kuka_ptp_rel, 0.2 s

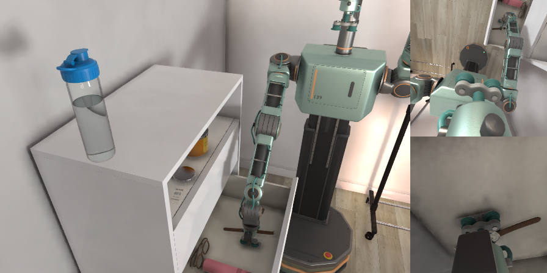R joints 74 -6 -7 42 -6 -31 8, 608 -197 700, 1 0 -100, 7 -100 0, 0. L joints 164 4 55 75 -61 -108 114, 318 -10 1527, 0 0 -100, 0 -100 0, 40. Torso joints 787. Camera 1447 13 1794, -76 -36 -54, -41 91 -3

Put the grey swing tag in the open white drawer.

R: PTP_REL {A1 -2.09, A2 0.29, A3 0.05, A4 -3.28, A5 0.17, A6 -1.25, A7 -0.09}
